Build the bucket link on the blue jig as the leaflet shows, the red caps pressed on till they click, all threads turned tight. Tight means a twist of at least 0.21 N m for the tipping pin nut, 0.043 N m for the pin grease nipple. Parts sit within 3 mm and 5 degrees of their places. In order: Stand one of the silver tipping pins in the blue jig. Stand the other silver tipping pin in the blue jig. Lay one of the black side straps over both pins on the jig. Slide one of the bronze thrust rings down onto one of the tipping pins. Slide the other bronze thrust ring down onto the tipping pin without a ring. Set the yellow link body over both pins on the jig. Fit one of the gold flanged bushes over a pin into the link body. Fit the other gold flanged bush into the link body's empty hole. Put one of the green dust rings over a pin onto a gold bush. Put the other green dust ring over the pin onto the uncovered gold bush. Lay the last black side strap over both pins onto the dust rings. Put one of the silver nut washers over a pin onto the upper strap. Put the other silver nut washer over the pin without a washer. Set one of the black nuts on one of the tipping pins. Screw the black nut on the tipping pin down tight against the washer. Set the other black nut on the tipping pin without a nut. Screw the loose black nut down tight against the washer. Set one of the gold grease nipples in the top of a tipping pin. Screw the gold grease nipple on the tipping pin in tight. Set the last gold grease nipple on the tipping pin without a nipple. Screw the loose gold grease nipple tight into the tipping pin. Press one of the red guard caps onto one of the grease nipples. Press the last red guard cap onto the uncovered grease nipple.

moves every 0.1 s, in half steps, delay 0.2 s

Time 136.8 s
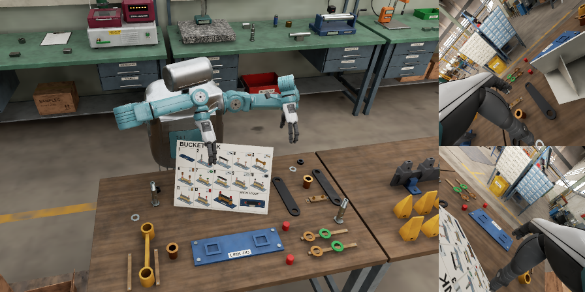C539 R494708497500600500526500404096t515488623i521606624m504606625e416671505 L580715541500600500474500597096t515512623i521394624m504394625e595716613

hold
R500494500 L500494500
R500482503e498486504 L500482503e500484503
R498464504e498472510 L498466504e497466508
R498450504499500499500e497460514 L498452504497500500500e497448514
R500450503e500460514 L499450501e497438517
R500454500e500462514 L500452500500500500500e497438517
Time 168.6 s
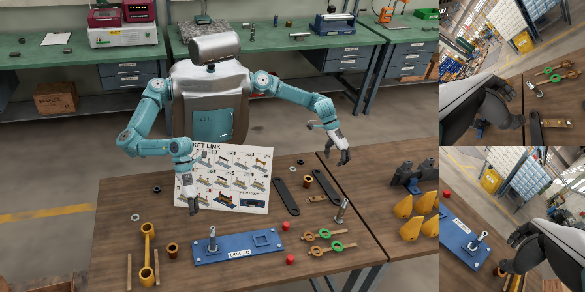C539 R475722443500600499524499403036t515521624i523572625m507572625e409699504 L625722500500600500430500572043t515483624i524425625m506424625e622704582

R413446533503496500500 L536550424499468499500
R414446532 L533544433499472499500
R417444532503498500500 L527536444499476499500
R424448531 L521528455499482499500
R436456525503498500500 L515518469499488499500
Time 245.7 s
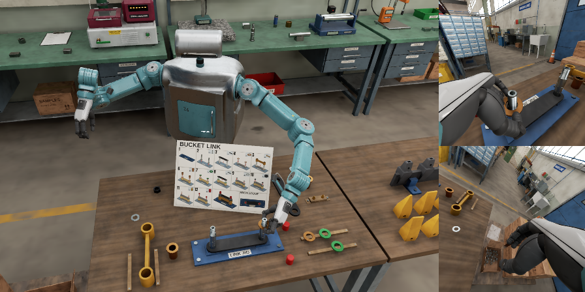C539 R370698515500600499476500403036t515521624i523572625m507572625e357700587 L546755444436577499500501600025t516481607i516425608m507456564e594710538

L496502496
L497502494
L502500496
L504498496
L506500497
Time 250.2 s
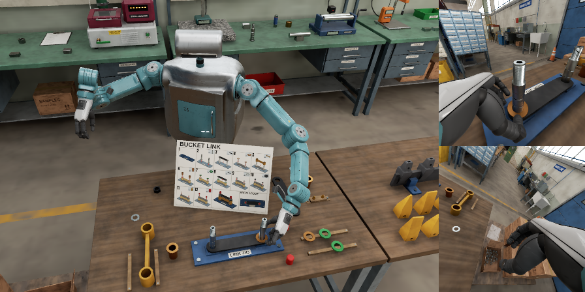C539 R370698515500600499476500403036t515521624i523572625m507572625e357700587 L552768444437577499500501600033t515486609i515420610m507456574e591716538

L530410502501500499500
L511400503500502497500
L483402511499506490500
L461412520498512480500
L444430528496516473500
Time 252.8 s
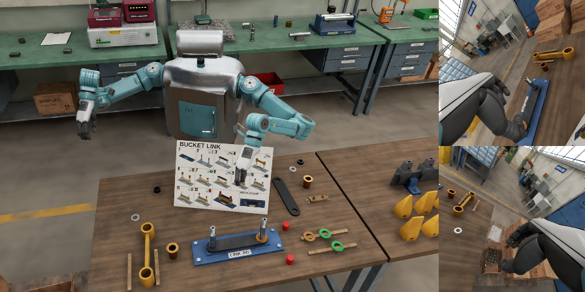C539 R377698511501600500480500402036t515521624i523572625m507572625e363700583 L531714467500600500535500594033t515486609i515420610m507456574e595696529

L503500500 B474547556
B471552562
B469555566
B469556567
L499500501 B469555566
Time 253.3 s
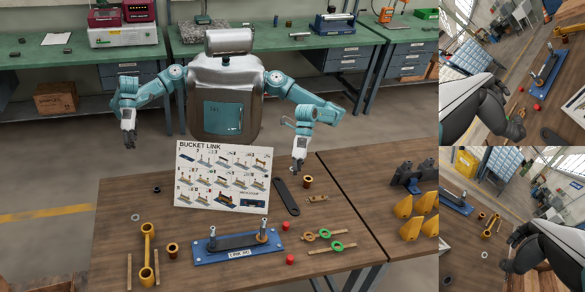C539 R432698498500600500501500400036t515521624i523572625m507572625e401700565 L591715488500600500514500599033t515486609i515420610m507456574e640696561

B471551561
B475546555
B479539547
B484530536
B489520524
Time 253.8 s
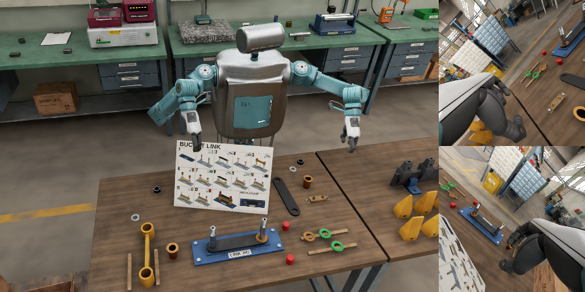C539 R489697496500600500523500403036t515521624i523572625m507572625e444700554 L647715522499600500491500600033t515486609i515420610m507456574e678696604

B495510512
B500506507
B502512513
B502525526
B501538539
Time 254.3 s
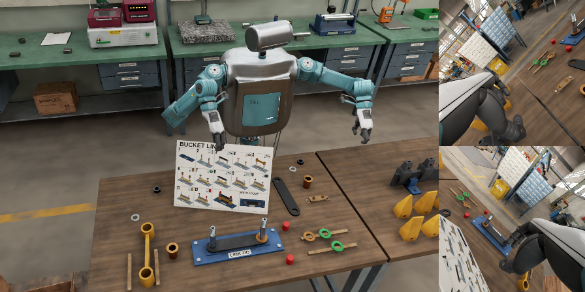C539 R504698496501600500529500404036t515521624i523572625m507572625e456700552 L659714532500600500485500599033t515486609i515420610m507456574e687696616

B501548549
B502556557
B502561562
B501563565
B501564566
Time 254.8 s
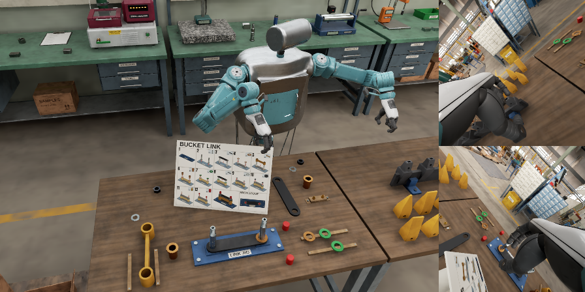C539 R559698496501600500547500412036t515521624i523572625m507572625e501700541 L705715560500600500467500594033t515486609i515420610m507456574e715696648

B501562565
B501558561
B501551554
B501543545
B501533535
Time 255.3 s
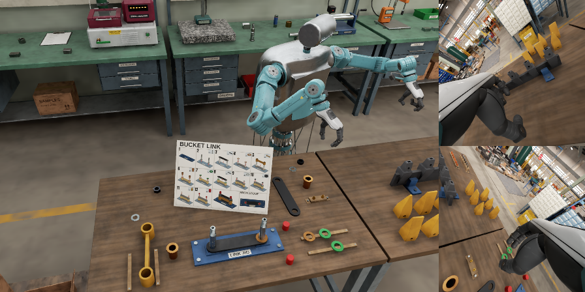C539 R625698510500600500567500425036t515521624i523572625m507572625e558700540 L752715607499600500445500584033t515486609i515420610m507456574e740696695

B501522523
B501510510
hold
hold
hold
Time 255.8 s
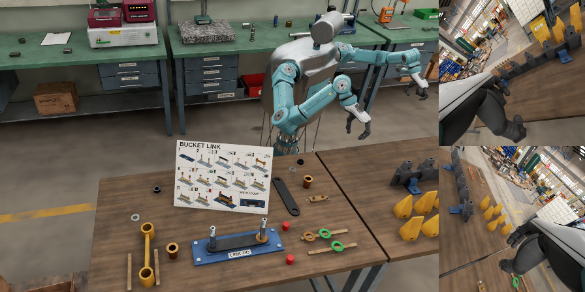C539 R645698518500600500572500431036t515521624i523572625m507572625e575700543 L764715624499600500439500579033t515486609i515420610m507456574e746696711

hold
hold
hold
hold
Rt500498501i500504501m499498499
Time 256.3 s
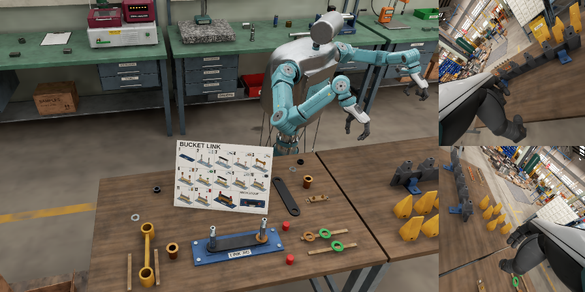C539 R644698518501600500572500431036t515521624i523572625m507572625e575700543 L764715624500600500439500579033t515486609i515420610m507456574e746696710

Rt500489502i499514502m498485490
Rt500478501i496523501m499473471
Rt500472498i493525498m500476459
Rt500477497i494520497m501487464
Ri495511497
Ri498505499m500498492
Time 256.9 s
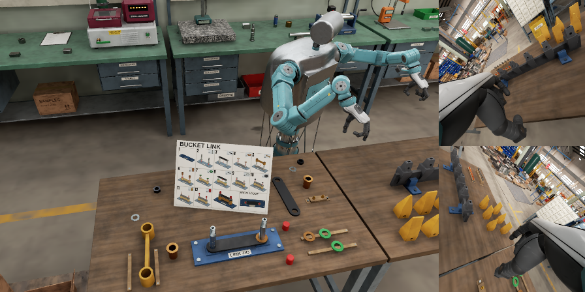C539 R644698518501600500572500431059t515497625i518598626m506545590e575700543 L764715624500600500439500579033t515486609i515420610m507456574e746696710

Rm500500495
hold
Rt500502501i500498501
R494508494500504497500t500507501i500494501e482498501
R486518486500510494500t500511501i500489501e462496503
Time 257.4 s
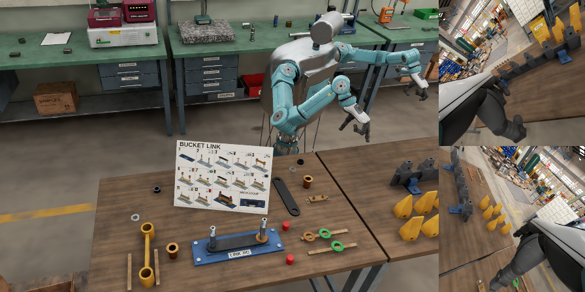C539 R644698518501600500572500431071t515488623i515604624m506544575e575700543 L764715624500600500439500579033t515486609i515420610m507456574e746696710

R474534473500518492500t500513501i500488500e445508512
R467546462500526486500t500511500i500488493
R460554455500532483500t500506499i500488486
R457560452500534483500t500501497i500496492
R456562451500534483500t501504494i500497493e443530530
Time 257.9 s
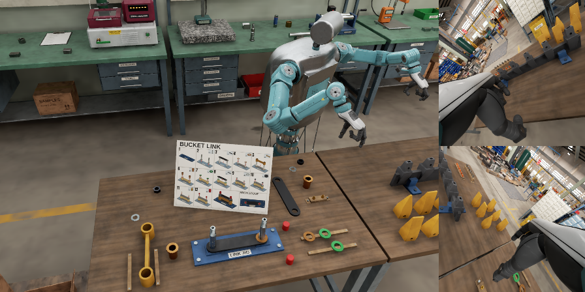C539 R639706512509600499560494420047t515504625i515586622m506544575e562703547 L764715624500600500439500579033t515486609i515420610m507456574e746696710

R456562451500534483500t500504493i500499497e450530531
R457562452500534483500t500504493
R457560452500534483500t499504492
R456562451500536483500t500505495i500499500
R456562451500536483500t500507501i500494499m501500498
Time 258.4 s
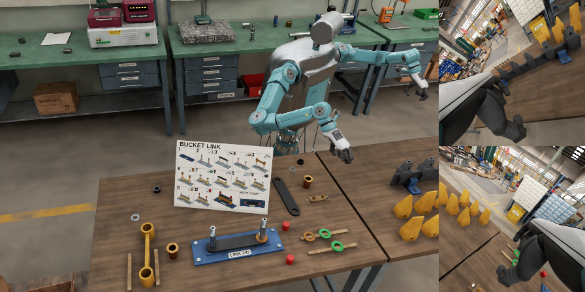C539 R628722499523597495532488406039t515509617i516581612m506544575e548710555 L764714624500600500439500579033t515486609i515420610m507456574e746696710

R459562454498534483500t500501497i499500500m501500500
R459562454499534484500t500503499i500497499m500500499
R457562452500534483500t500507498i501494499m500500497
R457562452500534483500t500498498i500502500m500500501
R457562452500536483500
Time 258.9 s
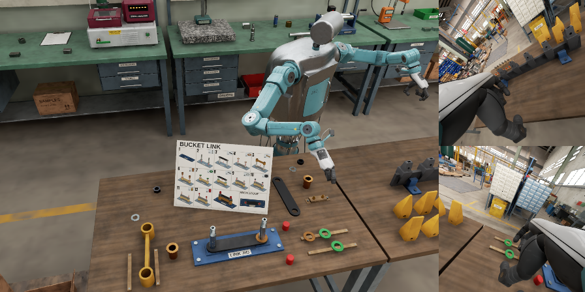C539 R617737486535592486499486401031t515515612i515578611m506544574e544718562 L764715624500600500439500579033t515486609i515420610m507456574e746696710

R459562454500536483500i499506501
R459562454499534484500
R459562454498534483500
R459562454499536482500
R460562452500536483500
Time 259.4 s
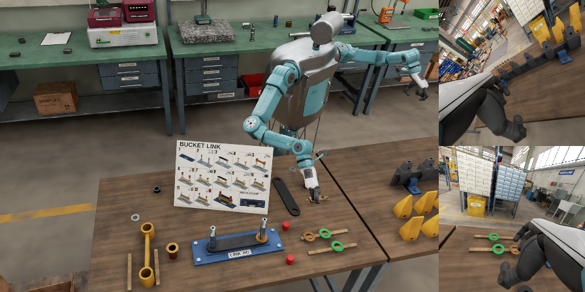C539 R606753473543586474467489406035t515513611i515580612m506544575e549728567 L764715624500600500439500579033t515486609i515420610m507456574e746696710

R460560452499534484500
R461558454499534484500
R465552461500530486500
R474542467500524489500
R482530476500518492500
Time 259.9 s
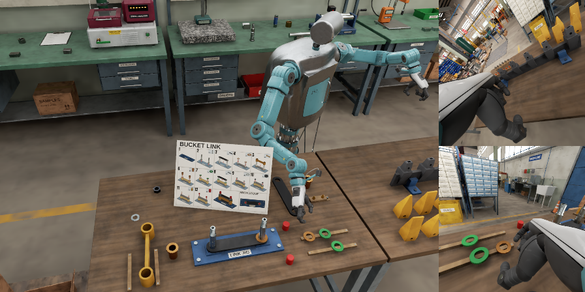C539 R595769461546579460439496421035t515512610i515581612m506544575e560734567 L764715624500600500439500579033t515486609i515420610m507456574e746696710

R488520484499512493500
R493510493497508497500
R497504497500504500500
hold
hold
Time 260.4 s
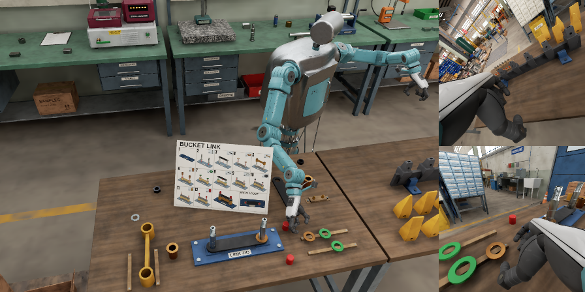C539 R591775456546576454429500429035t515512610i515581612m506544575e565735565 L764715624500600500439500579033t515486609i515420610m507456574e746696710

hold
R509498492500502500500
R519498482499506501500
R530498471499510501500
R536498465500512500500
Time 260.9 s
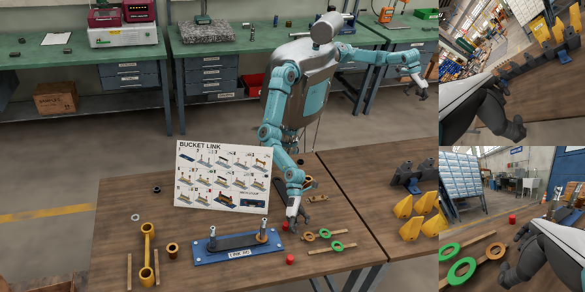C539 R592775455545576454428500430035t515512610i515581612m506544575e568734564 L764715624500600500439500579033t515486609i515420610m507456574e746696710

R529510472500508500500
R517524483500504500500
R507526493
R501520499
hold
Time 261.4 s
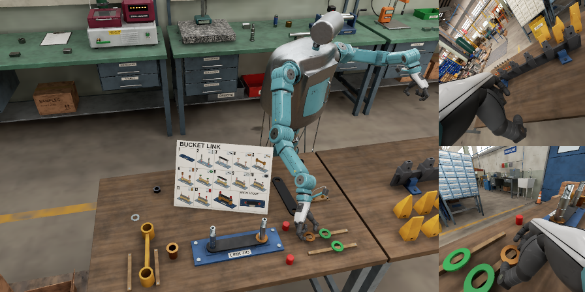C539 R598778448542577451424500435035t515512610i515581612m506544575e580730558 L764715624500600500439500579033t515486609i515420610m507456574e746696710

R500504500
hold
Rt501505496i501496496
hold
Ri501496497
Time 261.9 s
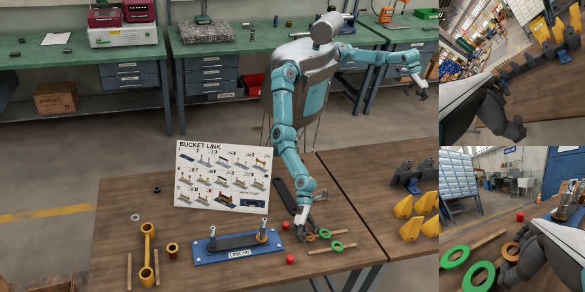C539 R598780448542576451424500435033t516513610i515580611m506544575e581729557 L764715624500600500439500579033t515486609i515420610m507456574e746696710

Rt500504499i500497499
Rt500505500i501495500
Rt500503500i500499500
Rt500501499i500498499m500500499
Rt500503498i500496498m500500497
Rt500503499
Rt500504499m500500497
Rm500500497
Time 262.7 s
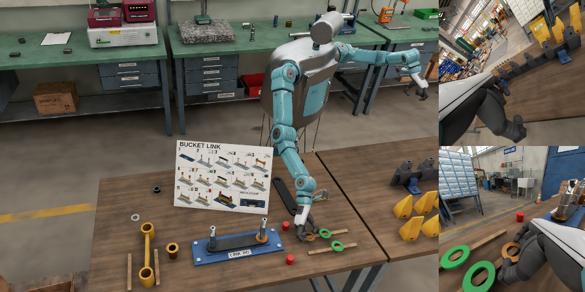C539 R598780448542577451424500435026t517519606i516575607m506544573e581729557 L764715624500600500439500579033t515486609i515420610m507456574e746696710

Rm500500497
Rm500500497
hold
Rm500500497
hold
R499500499m500500497
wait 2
Rm500501499
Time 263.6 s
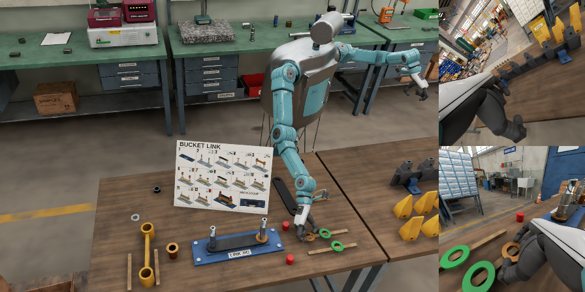C539 R598780448542577451424500435026t517519607i516575607m507544564e581729557 L764715624500600500439500579033t515486609i515420610m507456574e746696710

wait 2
R500492500
R500482500
R500464500e480500502
R500448500
R500424500
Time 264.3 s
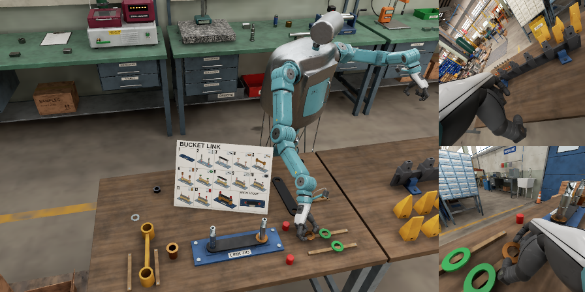C539 R598776448542576451424500435026t517519606i516575607m507545564e579730558 L764715624500600500439500579033t515486609i515420610m507456574e746696710

R500404500
R500394503500500503500
R500392506500496503500
R500396517501488507500
R497404528504480513500e455478493
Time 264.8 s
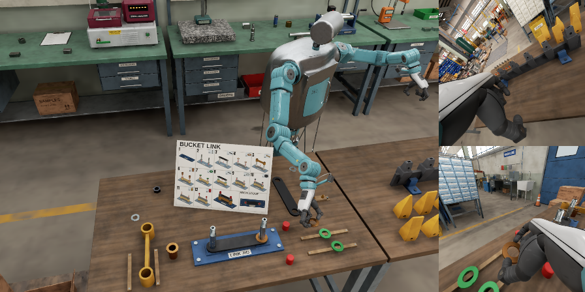C539 R598752449541577451424499435026t517519606i516575607m507545564e573728557 L764715624500600500439500579033t515486609i515420610m507456574e746696710

R493422539505474517500
R493440545507468519500
R495452547507466519500
R495456547505466520500
R495456547507468521500
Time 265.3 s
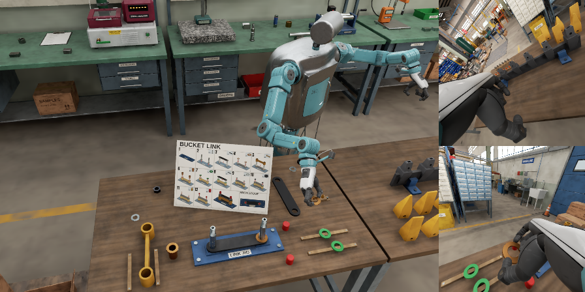C539 R597733459539585464442492419026t517519606i516575607m507545564e561723557 L764715624500600500439500579033t515486609i515420610m507456574e746696710

R495456547508468520500
R495456547507468519500
R495456547505468520500
R495456547505468520500
R495454547508468520500
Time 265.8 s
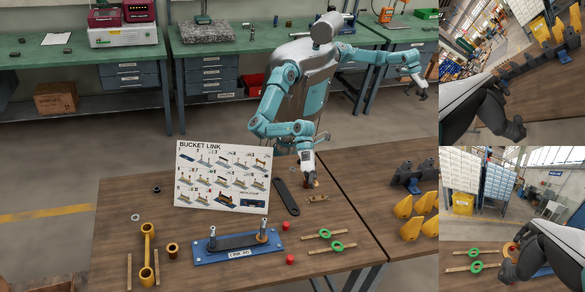C539 R596722472531593478470488406026t517519606i516575607m507545564e550716557 L764715624500600500439500579033t515486609i515420610m507456574e746696710

R496456548508466520500
R496454548507468519500
R496456548507468519500
R496454548505468520500
R496456548505468520500
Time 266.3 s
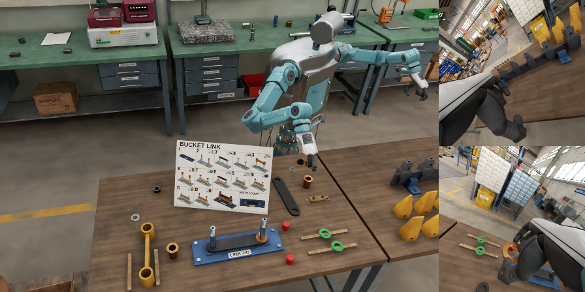C539 R594710485518598491500491400026t517519606i516575607m507545564e543707557 L764715624500600500439500579033t515486609i515420610m507456574e746696710

R495456547507470519500
R496460542507472519500
R496466537507476516500
R498476527504482510500e484464501
R498484518503488506500e484470504
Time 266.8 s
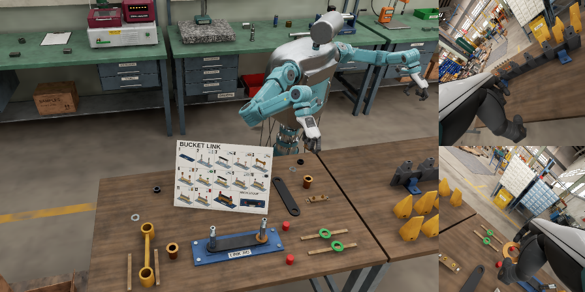C539 R593699497503600498527498404026t517519606i516575607m507545564e540697556 L764715624500600500439500579033t515486609i515420610m507456574e746696710

R500492508501494504500
hold
hold
hold
hold
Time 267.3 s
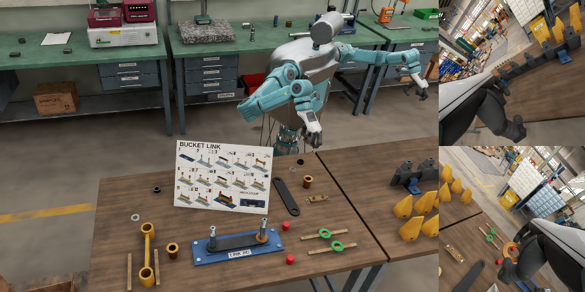C539 R593697500499600500533500405026t517519606i516575607m507545564e538693556 L764715624500600500439500579033t515486609i515420610m507456574e746696710

B499498500
B498493500
B495486500
R496502498 B493478500
B490471500
B488464500
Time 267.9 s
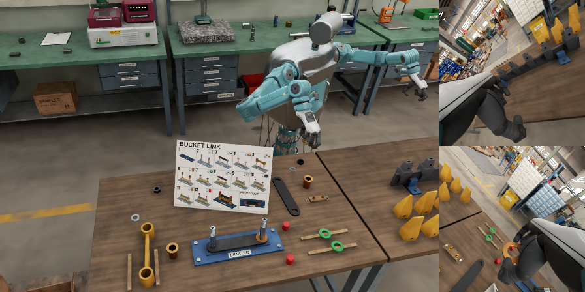C539 R589697498499600500532500405026t517519606i516575607m507545564e532693554 L760715622499600500439500579033t515486609i515420610m507456574e740696708

B486458500
B484453500
B482448500
B481444500
B480440500
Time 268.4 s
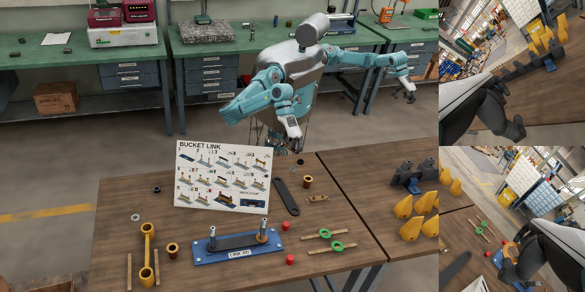C539 R567697489499600500532500405026t517519606i516575607m507545564e509693544 L738715613499600500439500579033t515486609i515420610m507456574e717696698

B479437500
B478435501
B477433501
B477433500
B477434500
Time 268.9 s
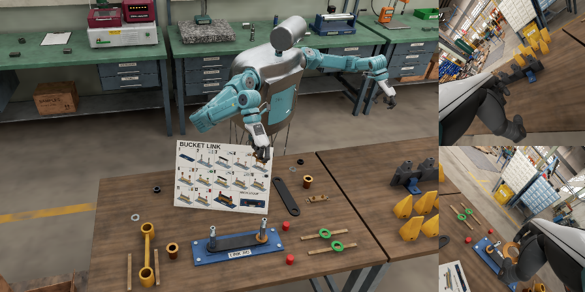C539 R534697475499600500533500405026t517519606i516575607m507545564e476693530 L705715599500600500439500579033t515486609i515420610m507456574e683696684

B478435500
B479437500
B480440500
B481443500
B482447500
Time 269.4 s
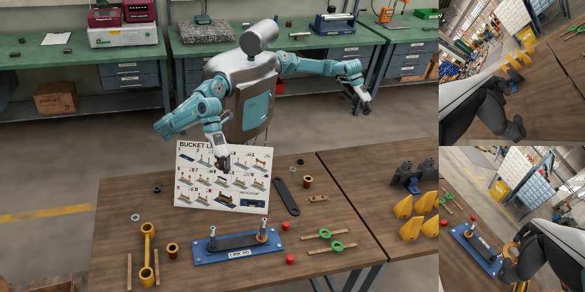C539 R499697460500600500533500405026t517519606i516575607m507545564e441693515 L670715585500600500439500579033t515486609i515420610m507456574e649696669

B484453500
B486459500
B488465500
B490471500
B492478500
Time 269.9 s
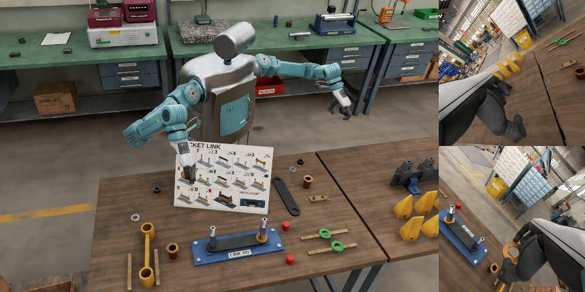C539 R473697449500600500533500405026t517519606i516575607m507545564e417693505 L644714574500600500439500579033t515486609i515420610m507456574e625696659

B495485500
B498492500
hold
hold
hold
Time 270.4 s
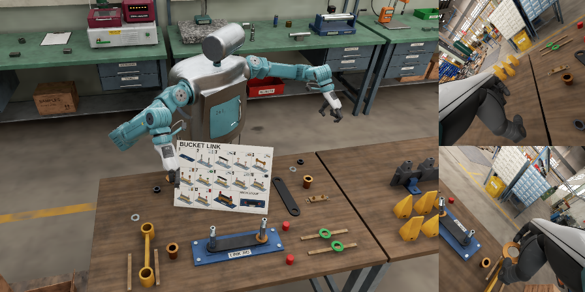C539 R465697445500600500533500405026t517519606i516575607m507545564e410693502 L635714570500600500439500579033t515486609i515420610m507456574e618696656

hold
hold
hold
R500496500
R500484500
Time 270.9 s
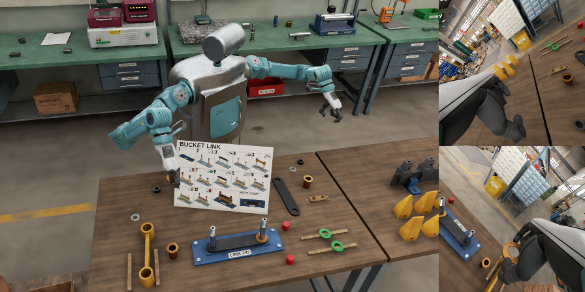C539 R465697445500600500533500405026t517519606i516575607m507545564e410693502 L636715570500600500439500579033t515486609i515420610m507456574e618696656

R500468500
R503448497502500496500
R510442493503500492500e529480478
R523486486505502482500e506486494
R534544481508504473500e484512512
